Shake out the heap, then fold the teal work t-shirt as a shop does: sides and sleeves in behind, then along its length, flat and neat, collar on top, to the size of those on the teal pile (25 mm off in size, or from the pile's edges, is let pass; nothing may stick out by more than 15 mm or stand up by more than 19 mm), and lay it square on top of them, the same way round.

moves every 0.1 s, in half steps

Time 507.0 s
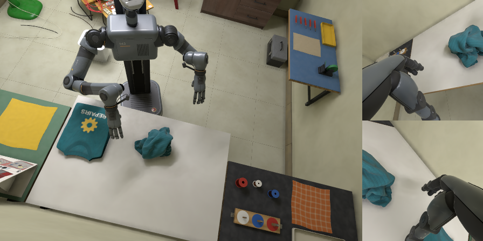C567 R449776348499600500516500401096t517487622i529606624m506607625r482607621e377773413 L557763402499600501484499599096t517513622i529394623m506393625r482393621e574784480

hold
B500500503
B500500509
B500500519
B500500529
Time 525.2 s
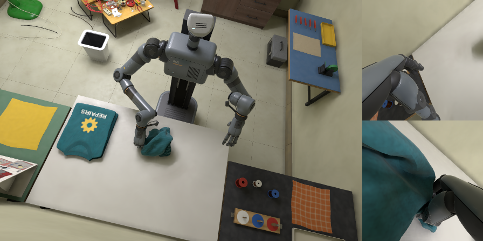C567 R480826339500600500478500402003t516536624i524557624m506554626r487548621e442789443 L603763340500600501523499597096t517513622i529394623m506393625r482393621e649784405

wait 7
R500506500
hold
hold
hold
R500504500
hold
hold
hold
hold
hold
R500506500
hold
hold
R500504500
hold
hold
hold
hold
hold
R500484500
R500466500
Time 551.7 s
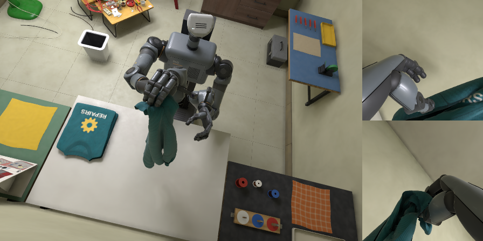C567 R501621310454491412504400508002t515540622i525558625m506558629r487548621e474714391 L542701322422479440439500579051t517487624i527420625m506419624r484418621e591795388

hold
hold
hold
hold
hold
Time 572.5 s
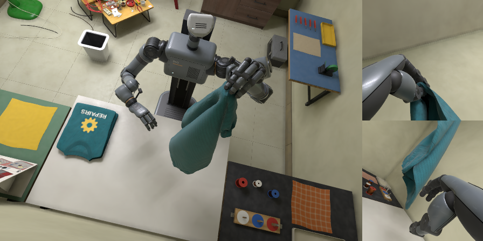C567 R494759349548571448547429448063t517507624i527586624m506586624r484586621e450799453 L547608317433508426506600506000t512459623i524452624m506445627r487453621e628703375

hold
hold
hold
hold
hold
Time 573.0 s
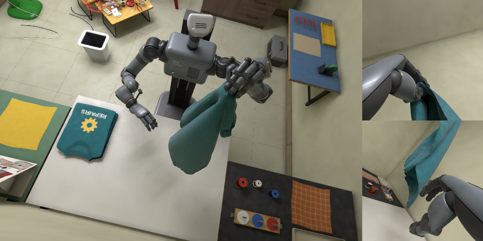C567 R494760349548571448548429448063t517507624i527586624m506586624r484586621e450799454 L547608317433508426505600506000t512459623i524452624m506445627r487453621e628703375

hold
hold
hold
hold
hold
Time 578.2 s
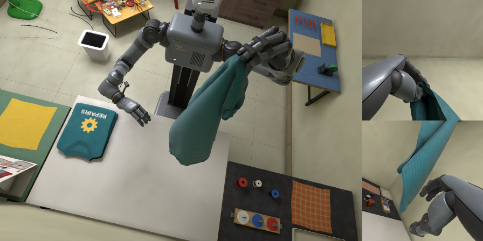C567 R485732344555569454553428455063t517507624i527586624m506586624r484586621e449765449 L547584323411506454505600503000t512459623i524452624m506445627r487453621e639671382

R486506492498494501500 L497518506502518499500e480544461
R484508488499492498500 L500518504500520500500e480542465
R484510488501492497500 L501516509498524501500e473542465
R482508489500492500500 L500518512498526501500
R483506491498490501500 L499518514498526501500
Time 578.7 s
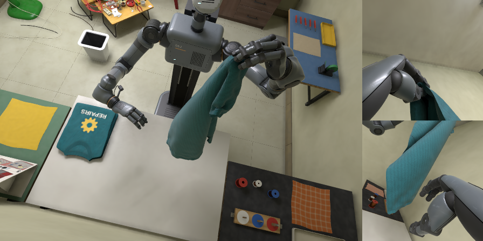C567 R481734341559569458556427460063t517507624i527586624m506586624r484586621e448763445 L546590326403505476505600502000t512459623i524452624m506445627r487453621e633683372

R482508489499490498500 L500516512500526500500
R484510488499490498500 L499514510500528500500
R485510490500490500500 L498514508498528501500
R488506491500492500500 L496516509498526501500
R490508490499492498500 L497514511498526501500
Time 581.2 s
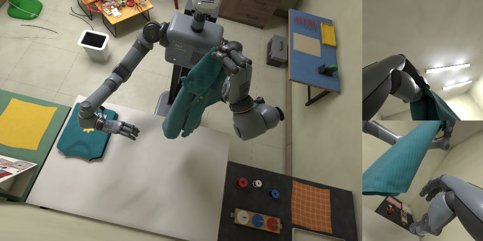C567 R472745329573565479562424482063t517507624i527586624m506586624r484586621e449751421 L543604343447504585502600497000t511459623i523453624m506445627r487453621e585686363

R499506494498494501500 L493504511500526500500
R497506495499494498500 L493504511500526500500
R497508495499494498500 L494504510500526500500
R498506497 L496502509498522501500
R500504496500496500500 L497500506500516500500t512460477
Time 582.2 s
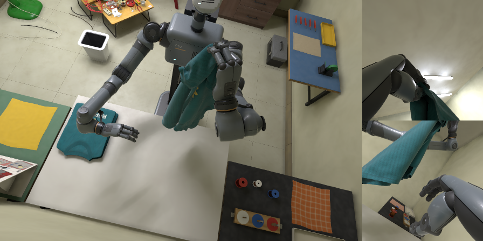C567 R471747328575564483563423487063t517507624i527586624m506586624r484586621e450747417 L542606346470504595501600496000t511459623i523453624m506445627r487453621e580677366

hold
hold
hold
hold
hold
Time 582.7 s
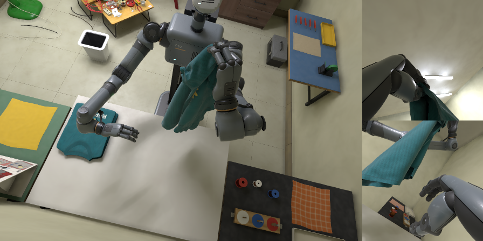C567 R471747328575564483563423487063t517507624i527586624m506586624r484586621e450747417 L542606346470504595501600496000t511459623i523453624m506445627r487453621e580677366

hold
hold
hold
hold
hold
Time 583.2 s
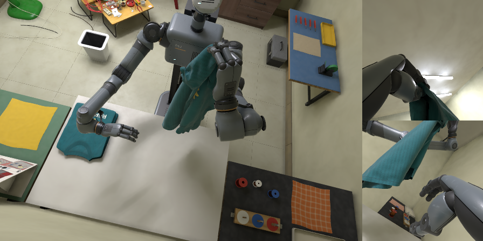C567 R471747328575564483563423487063t517507624i527586624m506586624r484586621e450747417 L542606346470504595501600496000t510458623i523453624m506445627r487453621e580677366

hold
hold
hold
hold
hold
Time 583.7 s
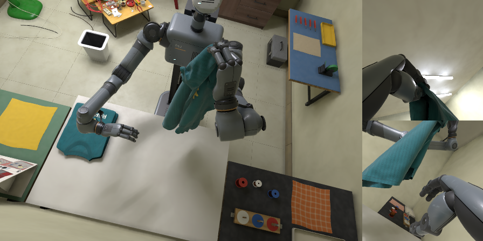C567 R471747328575564483563423487063t517507624i527586624m506586624r484586621e450747417 L542606346470504595501600496000t510458623i523453624m506445627r487453621e580677366

hold
hold
hold
hold
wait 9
R504502500508500498500t500501500i500498500r500498500
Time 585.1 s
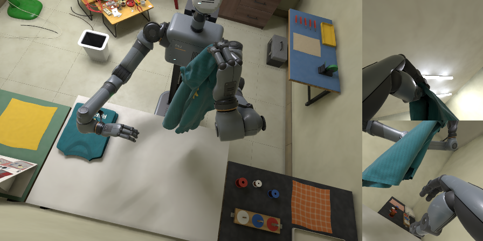C567 R471747328575564483563423487063t517507624i527586624m506586624r484586621e450747417 L542606346470504595501600496000t510458623i523453624m506445627r487453621e580677366

R511506498515498494500t500509500i499494500m500498500
R516510496521496488500t500502500i500497500
R520510495525494488500t500507500i500495500m500497500
R522510494527494487500t500498500i500501501
R520512495529494486500m500499500
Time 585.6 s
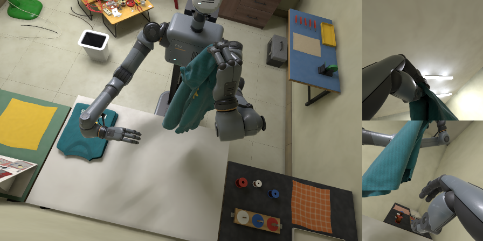C567 R476750327581558499556422473053t517513624i527581625m506584624r484584621e452746413 L542606346470504595501600496000t510458623i523453624m506445627r487453621e580677366

R521512497529494486500i500502500
R521512497529496486500
R521514497529496486500
R522512494529494486500
R522512494529494486500
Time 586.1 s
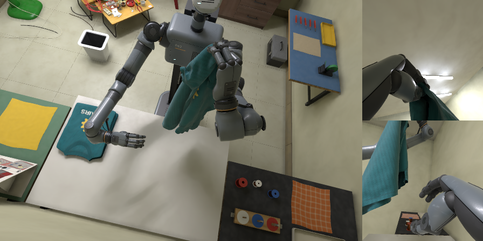C567 R482753326588544518547425454057t517510624i527583625m506583624r484584621e456744409 L542605346470504595501600496000t510458623i523453624m506445627r487453621e580677366

R521514497527494487500
R521514497527496487500
R521512497529496486500
R521514497529494486500
R523514496529494486500
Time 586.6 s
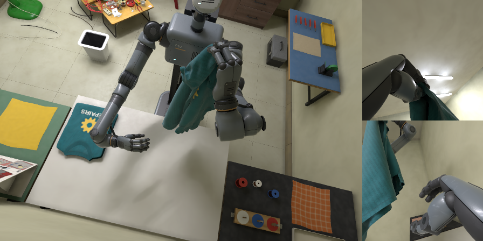C567 R488756326591525532540434436057t517510624i527583625m506583624r484584621e461743405 L542605346470504595501600496000t510458623i523453624m506445627r487453621e580677366

R523514496527496487500
R521514497527496487500
R521514497529494486500
R522512499529494486500
R524514498529494486500
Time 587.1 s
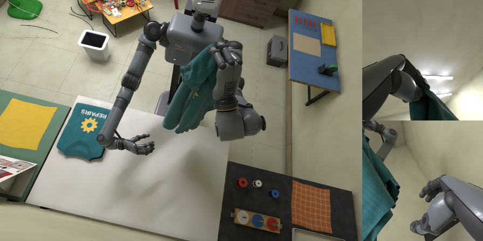C567 R494759325591502540536448422057t517510624i527583625m506583624r484584621e465742402 L542606346470504595501600496000t510458623i523453624m506445627r487453621e580677366

R522516499529496486500
R522514499527496487500
R522514499527494487500
R522512499529494486500
R524514498529494486500
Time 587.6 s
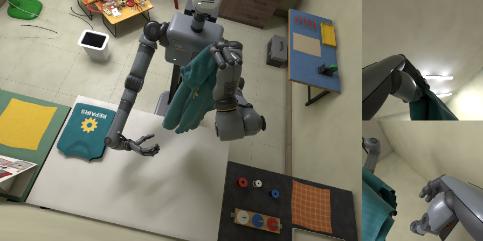C567 R500762325588479542534466412057t517510624i527583625m506583624r484584621e469744402 L542605346470504595501600496000t510458623i523453624m506445627r487453621e580677366

R522516499529496486500
R522512499529496486500e506534519
R523516500529494486500e507528524
R523514500527494487500e509530520
R523514500529496486500e510534526
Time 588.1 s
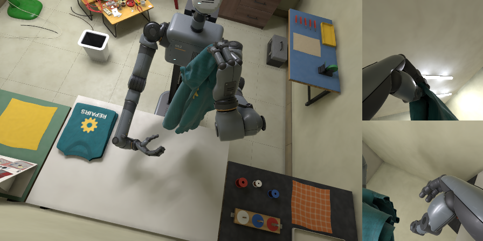C567 R506765324581456538536487408057t517510624i527583625m506583624r484584621e472751406 L542606346470504595501600496000t510458623i523453624m506445627r487453621e580676367

R522512499527496487500e510532526
R519510501522496490500e509524520
R512508500517498493500e506518515
Re502508508
R501500502502500499500
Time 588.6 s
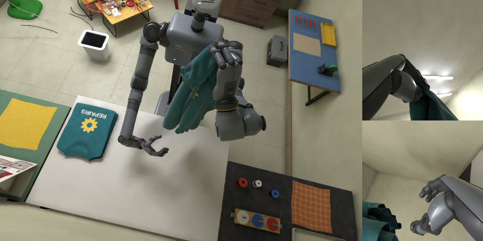C567 R510767324576443531538500407057t517510624i527583625m506583624r484584621e474757411 L542606346470504595501600496000t510458623i523453624m506445627r487453621e580677366

hold
hold
R500500500
Rt500503500i500497500m500497500r500497500
R504500502505496497500t500505500i500495500m500495500r500495500
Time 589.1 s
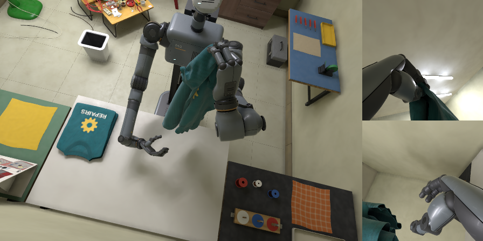C567 R510767324576443531538500407056t517510624i527583625m506583624r484583621e474757411 L542606346470504595501600496000t510458623i523453624m506445627r487453621e580677366

R506498506513490495500i500495500r500495500
R508498509519486494500t500504500i500495500m500495500r500495500
R510498510524484493500t500500499i500499500m500500501
R511498512526484492500t501510499i500495500m500497500
R510496513526484492500t500501500i500499500m500498500
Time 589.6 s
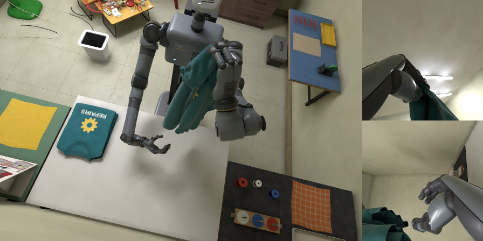C567 R513766326568432528551516415040t517519623i526575625m506577625r485577621e474761416 L542606346470504595501600496000t510458623i523453624m506445627r487453621e580677366

R510498513526482492500t500507499i500496499m500496499
R510498513526482492500t499498500i500501500m500499500
R511496512526482492500m500501500
R511498512526482492500t500497501
R511496512526484492500m500501500
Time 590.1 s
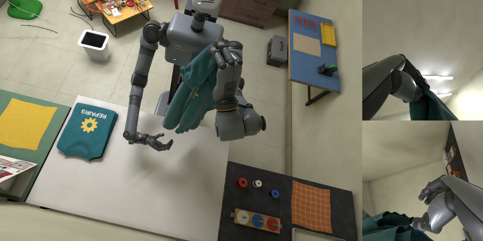C567 R515765329558421520566531431041t517518623i526575625m506576624r485577621e473765421 L542606346470504595501600496000t510458623i523453624m506445627r487453621e580677366

R510498513526484492500
R510496513526482492500
R510496513526482492500
R510496513526482492500e487506517
R511498515526482492500e484506516
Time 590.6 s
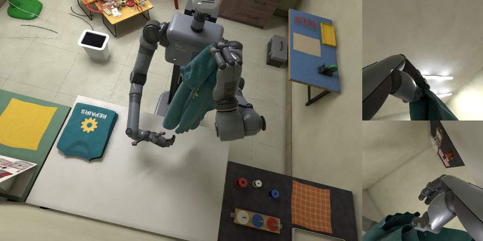C567 R518764332550414509577539450041t517518624i526575625m506576624r485577621e470767427 L542606346470504595501600496000t510458623i523453624m506445627r487453621e580677366

R510496513526484492500e488506516
R511496512526484492500
R511496515526482492500
R510496513526482492500
R509496511519486494500e506508515
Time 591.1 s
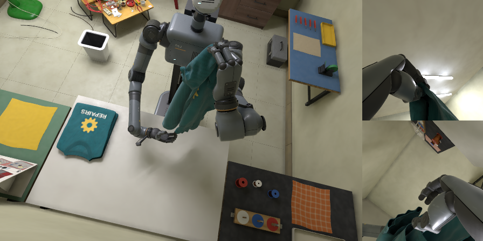C567 R520763335542410493587543476041t517518624i526575625m506576624r485577621e468769431 L542606346470504595501600496000t510458623i523453624m506445627r487453621e580677366

R504498507511492496500e511510512
R502498503506496499500e506506506
R501500502
hold
hold
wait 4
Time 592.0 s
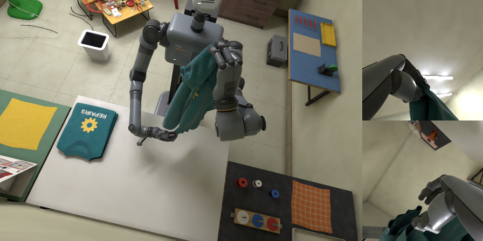C567 R521763336542410491588543480041t517518624i526575625m506576624r485577621e469770433 L542606346470504595501600496000t510458623i523453624m506445627r487453621e580677366

R511500503t500502500i500499500m500499500r500498500
R521498504t500504500r500496500
R530498508t501516497i499492499m500496499
R538498510t500501500i500499500m500499500
R538496510t501511498i499494499m500496499
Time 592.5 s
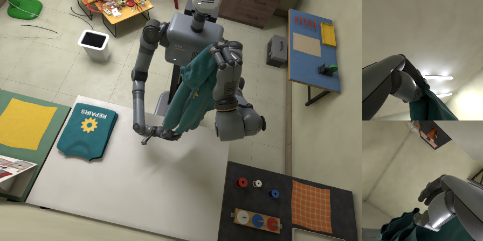C567 R527763337541409491588542480028t517527623i526571624m506573624r485573621e471771434 L542606346470504595501600496000t510458623i523453624m506445627r487453621e580677366

R534496511t499494501i500501501m500499501
R528496512500498496500
R525494511499494494500
R522492510499490491500t500497500i500501500
R522490510497490488500
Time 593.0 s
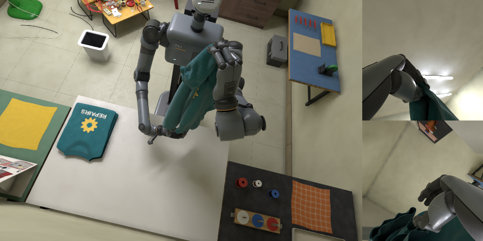C567 R535761340538408493591538484034t516522623i526572625m506572625r485573621e475773435 L542605346470504595501600496000t510458623i523453624m506445627r487453621e580677366

R520486511497490488500
R518482511497488488500
R515480510497488488500
R513480511498490489500
R509484508499492491500
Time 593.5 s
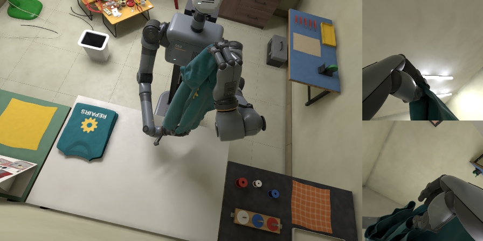C567 R539756343526404498596526493034t517521623i526572625m506572625r485573621e480773432 L542606346470504595501600496000t510458623i523453624m506445627r487453621e580677366

R506488506499494494500
hold
hold
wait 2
R501498502
Rt500502501i500497500m500497500r500497500
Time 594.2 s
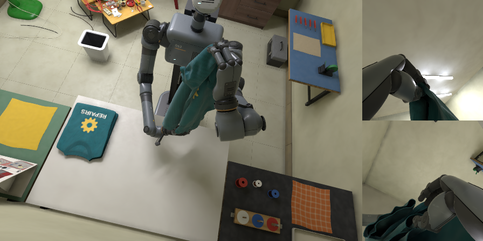C567 R540755344524403499597524495034t517521623i526572625m506572625r485573621e481772432 L542606346470504595501600496000t510458623i523453624m506445627r487453621e580677366

R501500502499504498500t500504501i499494500m500494500r501494500
R498500501501510497500t500505500m500494500
R499498503501514497500t500506500i500495500m500495500r500495500
R500498504499518498500t501510498i500495499m500497499
R502496503499520498500t500501500i500499500
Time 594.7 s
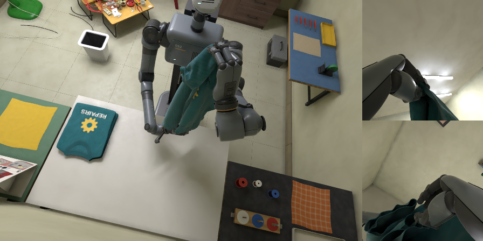C567 R540754344522403497596523485019t517529624i525564625m506565625r486565621e482774436 L542606346470504595501600496000t510458623i523453624m506445627r487453621e580677366

R502496503501522497500t500499500
R502496503500522496500t500498500i500501500
R501494502500520496500e509508525
R501492502501520497500
R501490502499522498500
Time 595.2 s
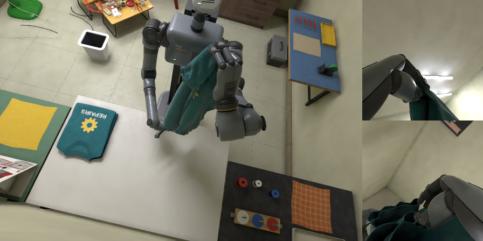C567 R540753345519402493592520466019t517529623i525564625m506564624r486565621e485777443 L542605346470504595501600496000t510458623i523453624m506445627r487453621e580677366

R501486502498522497500
R501482502498520497500
R501486502499516498500
R501490502501512497500
hold
